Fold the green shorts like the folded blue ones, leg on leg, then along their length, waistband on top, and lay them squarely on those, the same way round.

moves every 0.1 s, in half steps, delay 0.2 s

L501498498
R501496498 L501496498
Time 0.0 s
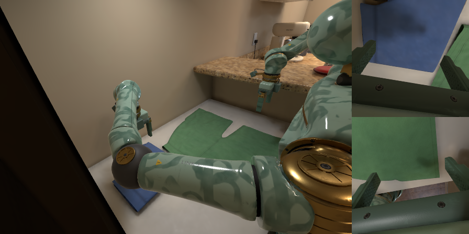C530 R602591424501600500570500572110e664501423 L455601379500600501570499571110e474561310

R501488498e504494501 L500488500e501482498
R501478498e506486502 L501476498e507468497
R501470498502500501500e506476502 L501464498502500501500e511458498
R504462498e506468499 L501460498e513454499
R501454498e505462496 L501454498e513448502
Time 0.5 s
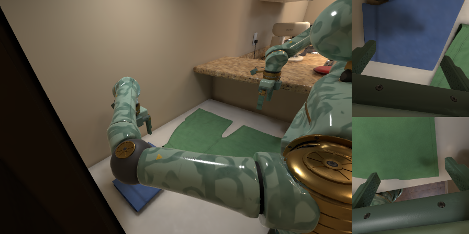C530 R602587424500600500570500572110e665498423 L455596379500600501570499571110e475555310

R501450498e506462495 L501450498e515448503
R501452498e506462495 L501450498e515450503
R501456498e503460495 L501456498e515454503
R501460498e500460497 L501460498e515458503
R500458500e500460497 L500460500e515456506
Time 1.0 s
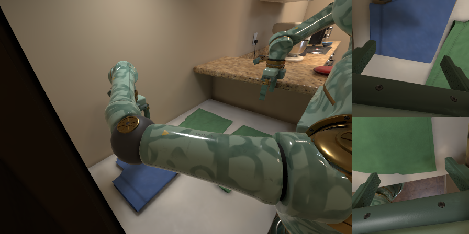C530 R602575423500600500570500572110e667490421 L455585379500600501570499571110e478543310

R500462500e500460497 L500460500e515458506
R500464500e500462497 L503462500e514460505
R500462500e500462497 L500462500e514462505
R501460498e502460497 L500460500e514460505
R501460498e501460496 L501460498e514458505
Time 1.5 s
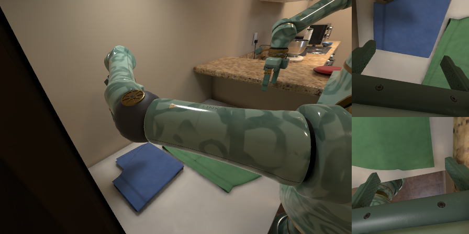C530 R602564424500600500570500572110e666477420 L455573379500600501570499571110e483530312

R501462498e500462497 L501462498e514460505
R500462500e500462497 L500462500e514462505
R500462500e500462497 L500462500e514462508
R500460500e500460497 L501460498e514460508
R500458500e500458497 L501458498e514458508
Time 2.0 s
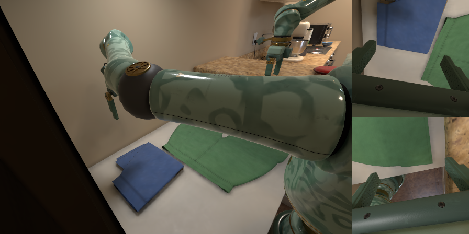C530 R602553423500600500570500572110e666467419 L455562379500600501570499571110e487519314

R501458498e500458497 L500460500e514458508
R501460498e500460497 L500460500e514458508
R500462500e500460497 L500462500e514460508
R500462500e498460499 L500462500e513460509
R500458500e500460497 L501458498e515460510
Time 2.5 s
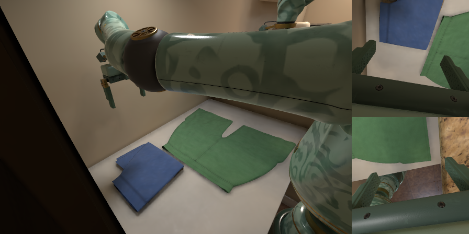C530 R602543424501600500570499572110e666457419 L455553379500600501570499571110e490509316

R500456500e500458497 L501456498e515458510
R501460498e498458499 L501460498e516458512
R500464500e497458500 L500464500e516458512
R500472500e495464504 L500474500500500500500e515466510
R500482500e496476502 L500484500e509480509
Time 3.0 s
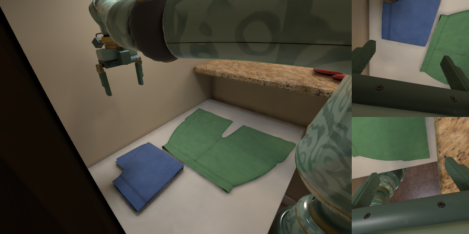C530 R602531424501600500570500572110e666444418 L455541379500600501570499571110e495496319

R500490500498500499500 L500492500e504494505
hold
hold
R501498498 L501496498
hold
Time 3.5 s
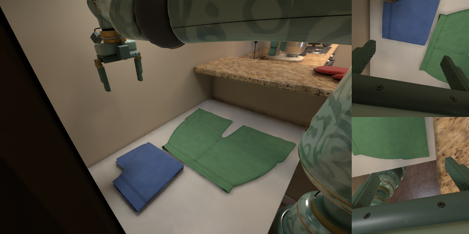C530 R602529424501600499570500572110e665441419 L455539379500600501570499571110e497493320

hold
R501490498e503492500 L500490500e505494506
R501476498e504478498 L502474501e512482511
R501462498e502464497 L503460500e513466512
R501454498e501458496 L502454497e515458513
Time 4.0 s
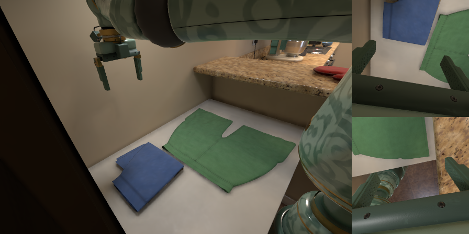C530 R602527424501600499570500572110e665439418 L455536379500600501570499571110e498492321

R500458500e500458497 L501458498e515456513
R500470500e497466500 L502472501e512464511
Re499484502 L500488500
R500496500
hold
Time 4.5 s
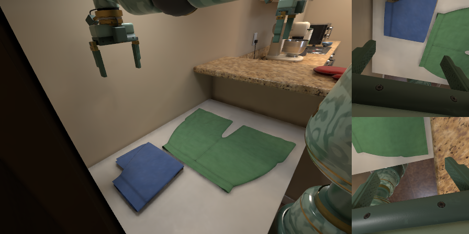C530 R602518424501600500570500572110e665430418 L455527379500600501570499571110e501483323

R498492499 L500492500
R501492498e500492500 L501490498e505486506
R501490498e500490500 L501490498
R500492500e500490500 L503490500
R500492500e500492500 L501492498
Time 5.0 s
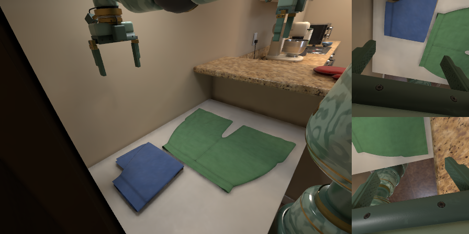C530 R602516424501600500570500572110e665428418 L455526379500600501570499571110e501481323

R500488500e501490498 L500488500
R501488498e501490498 L501490498
R501490498e500490500 L501488498
R501492498e500490500 L500490500
R501492498e500492500 L500492500
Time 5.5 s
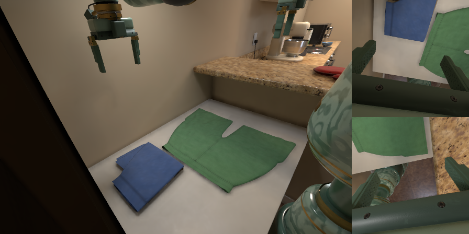C530 R602514424501600500570500572110e665426418 L455524379500600501570499571110e501479323

R501492498e500494500 L500492500
R500494500e500494500 L501494498498500499500
R500494500 L501494498
hold
hold
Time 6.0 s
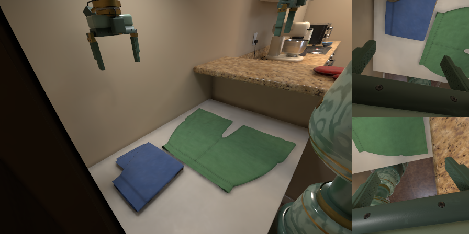C530 R602512424501600500570500572110e665424418 L455522379500600501570499571110e503475325

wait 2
R501498498499504502500
R500498497497508505500
R495498497494516508500e512504501
R493498495492524511500
R489496495490530515500e520508500
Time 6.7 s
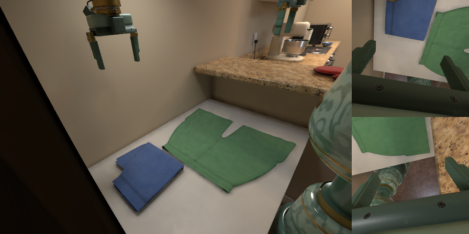C530 R601512423498600497574504567110e666425418 L455522379500600501570499571110e503475325

R487494493486536517500e524510497
R485492494482544519500e530514499
R480490493478552521500e536520501
R475486494474558523500e539524501
R471482496467562526500e542530500
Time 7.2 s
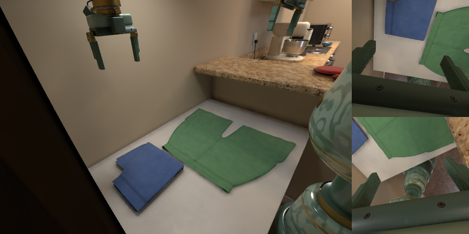C530 R597511422478597487591525532110e674428418 L455522379500600501570499571110e503475325

R468476500460566528500e544534500
R466472503455570529500e546538501
R463466508447576529500e544542500
R462462512437576529500e540550502
R461458517429576530500e540558502
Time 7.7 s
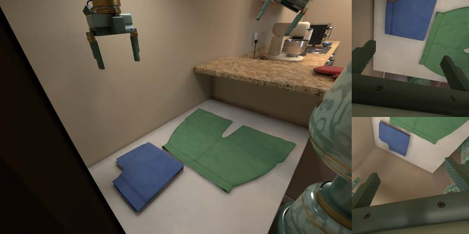C530 R588504422442579478578546458110e685438418 L455522379500600501570499571110e503475325

R463454525422576530500e538562502
R466452534414576532500e535566503
R469454540406572531500e529568504
R473458545396568532500e521574505
R475464549388564533500e515578506
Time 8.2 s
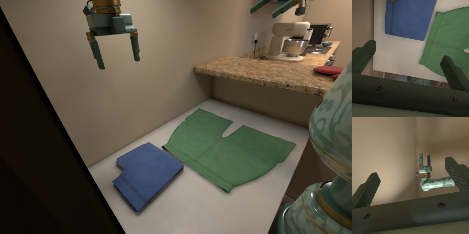C530 R578493429412545484522508403110e693451418 L455522379500600501570499571110e503475325

R478474551382558534500e507580507
R478484551381550533500e497582510
R478496548378546533500e487582511
R475510541374540533500e482576512
R471522533372534531500e471574513
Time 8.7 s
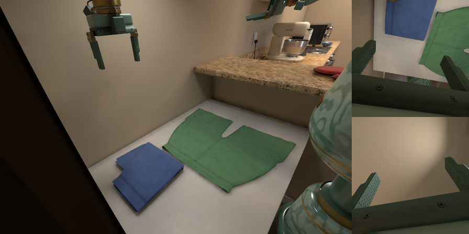C530 R571486444401508511488409460110e696476421 L455522379500600501570499571110e503475325

R467532523376530529500e463572513
R462544512378528526500e458564514
R458550500381526523500e451558514
R458554490388524519500e449552513
R458556480397524513500e449544513
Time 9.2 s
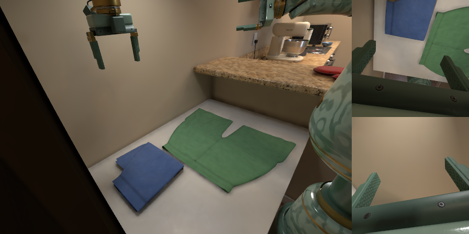C530 R561496449405508531516429569110e685494425 L455522379500600501570499571110e503475325

R463556473407526510500e445536512
R468552470418528505500e446530510
R475548470430528502500e449522510
R481544472438530500500e450516508
R489536477450532498500e453512508
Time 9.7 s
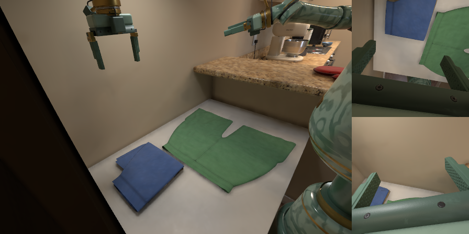C530 R552509443412529538539498592110e673503427 L455522379500600501570499571110e503475325

R494530481460534498500e455510507
R500524486467534498500e458508507
R503516490473532500500e461504507
R506510492480530500500e465504504
R506504495484530501500e466502503
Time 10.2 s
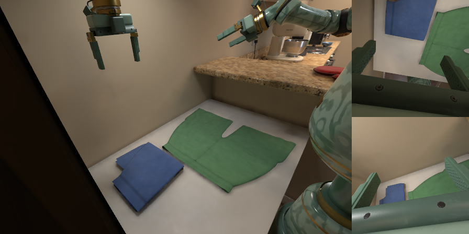C530 R549518438426547548566534567110e659507430 L455522379500600501570499571110e503475325

R506500495488526503500e469500502
R506498495492524504500e473500503
R506496495495520504500e476500503
R505494496495516504500e479498502
R504494498497514505500
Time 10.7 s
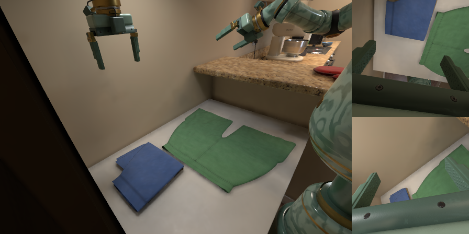C530 R551519437437551558578542547110e652507430 L455522379500600501570499571110e503475325

R502494497498510503500e486500500
R502496497499508502500
hold
hold
hold
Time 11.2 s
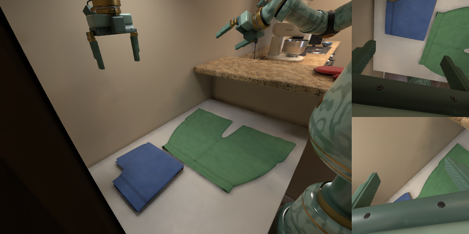C530 R551518436442551564581545538110e648507430 L455522379500600501570499571110e503475325

Re501510496
Re498540479
Re493568461
R503502500e490578449
Re485578442
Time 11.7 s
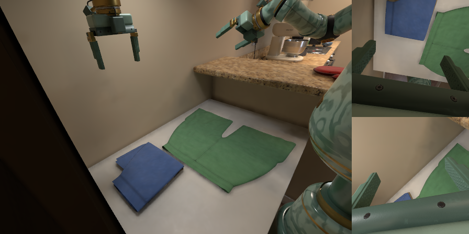C530 R551518436442551563581545538110e647515426 L455522379500600501570499571110e503475325

R503502500e480576434
Re472570429
R503500500500502500500e467566422
R503502500e463560417
R501502498e458550414
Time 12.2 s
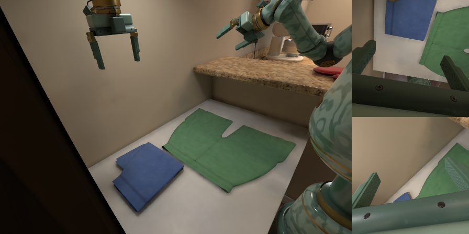C530 R551518436441551563580546538110e643531412 L455522379500600501570499571110e503475325

R501502498501500498500e457540415
Re471522445
R501500498
hold
hold
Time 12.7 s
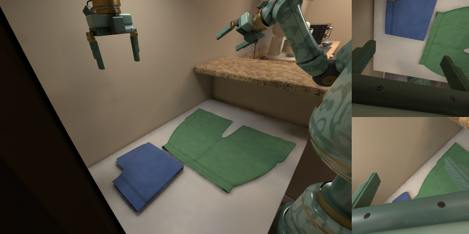C530 R551518436442551563581545538110e633543392 L455522379500600501570499571110e503475325

hold
R513510492496506499497 L516510494500508500497e486552478
R528522488492512497493 L533520492500518500493
R535528486491514496500 L538526485500522500500
R536528484491514496496 L545528485500522500496
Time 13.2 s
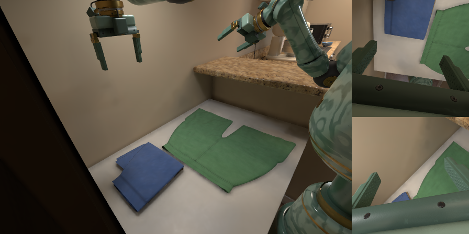C530 R554520435445553564583545533103e633545389 L458524378500600501575499566103e501484321

R542532483490514497500 L550530484500524500500
R544536483488516496495 L552532486500528500495
R547538482487518493500e516512460 L555534485500530500500e489536457
R547540479487518493495e519512460 L559536483498530499495e487528454
R550542479486518495500e518512454 L561540480500532497500e487526456
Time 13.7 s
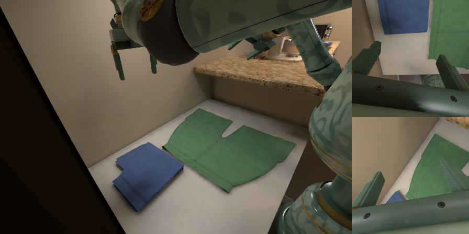C530 R565530431456562565588545516094e637549378 L472533375499600501589500547094e498500310

R554544480485520494495e519512450 L566542480500534497495e493528461
R555544478485522494500 L567540482498534499500
R555546478485522494494 L567542482498534499494
R557548479485522494500 L568544480500536497500
R552544478486520495500 L564540482500534497500
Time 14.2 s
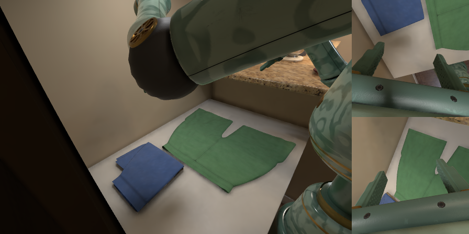C530 R580542425471572563591542493078e643551364 L489544369499600501599501517078e497509300

R535526486491512496500 L540524489500522500500
Re505500496 L515508496
R500502500
hold
R504502498500502500494 L504502498498502499494
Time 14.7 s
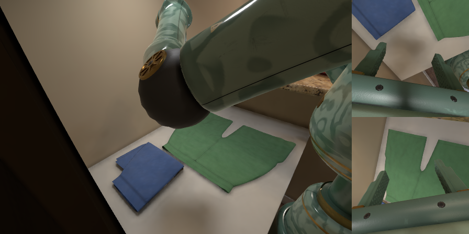C530 R587548423479578560590539482078e646551358 L498549367499600501600501500078e499514297

R524518490494508498500 L529516491498514499500e512522494
R546538481486516495495 L555534485500528500495
R556546476485522494500 L567542482500534500500
R559546476486522492495 L568542480500536500495
R555544478486520492500e526494464 L566540483500534500500
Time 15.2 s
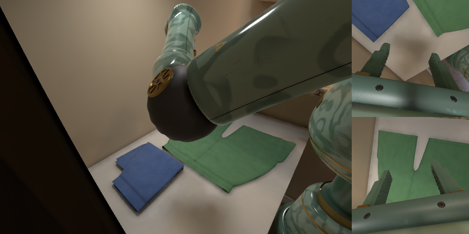C530 R595555419487583555589534469067e649551351 L507556364500600500599500483067e503520294

R552544478486520495495e531494478 L563540484500534500495
R553542481486520495500e528494478 L560538484500532500500
R550540482486518495496e520492475 L560536484498530499496
R546538481486518495500e521492481 L556534483498530499500
R543536481489516495496e520492482 L553534484500528500496
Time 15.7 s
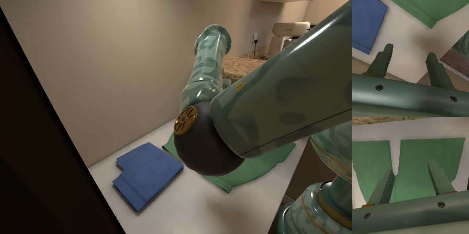C530 R609568414500590544583525450053e656549344 L524566359500600500589500454053e511530291

R542532483489514495500e514494480 L549530486500526500500
R540532485488514496497e510494480 L545528488500524500497
R535528486490514497500e507494483 L540526489500522500500
R529524487492512497500 L537522490500518500500
R517514493 L522512493500510500500
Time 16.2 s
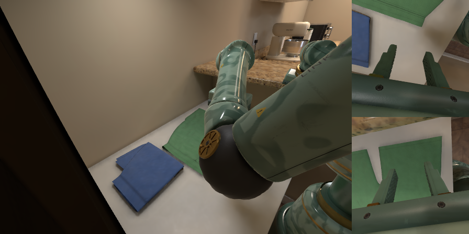C530 R619576410509594534576516437046e660548340 L536574356499600500576500435046e517536288

R507504497498502499500 L507504497
hold
hold
hold
R500506500 L500504500e490500500
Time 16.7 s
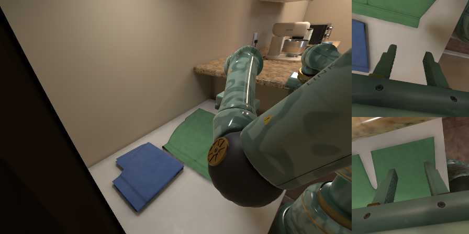C530 R622579409511594531573513433046e661547337 L540577355499600500572501430046e520538287

R500516500e499516502 L500516500e475498504
R500528500e499528502 L500528500e465504507
R500538500e500538500 L500538500e465512507
R500546500e503542502 L498546499e469520505
R500552500e508540503 L500554500e477524505
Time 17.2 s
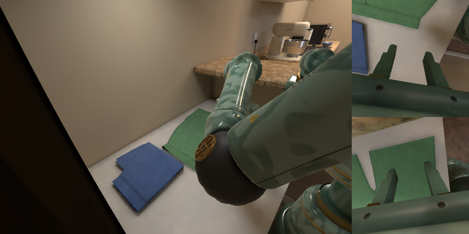C530 R622584409511594531573513433046e661550338 L540581355499600500572501430046e516538288

R500548500e505538503 L500550500e479526505
R500542500e500538500 L500540500e482528504
R500540500500500500500e500540500 L500538500e484530506
R501540498e500540500 L501542498e484530506
R501538498e500540500 L500538500e483530507
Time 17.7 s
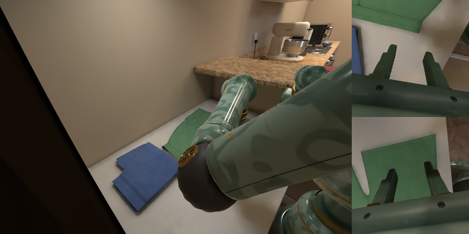C530 R622597409511594531573513433046e662561338 L540595355499600500572501430046e509545290

R500538500e499540502 L500538500e485532507
R500540500e499540502 L500540500e485532507
R500544500e502538501 L500544500e485532507
R500544500e502538501 L500542500e485530507
R500540500e502538501 L500538500e484530508
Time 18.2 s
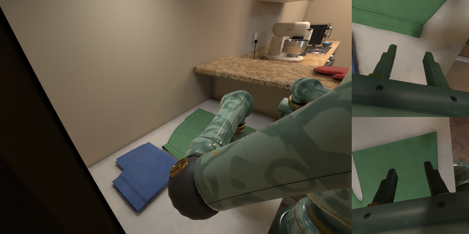C530 R622610409511594531573513433046e663574338 L540607355499600500572501430046e504555292

R501538498e500538500 L500538500e484530508
R501538498e502538501 L500540500e484530508
R500540500e502538501 L500540500e483528510
R500538500e500538503 L500538500e482526512
R500530500e497538500 L500530500e478522514
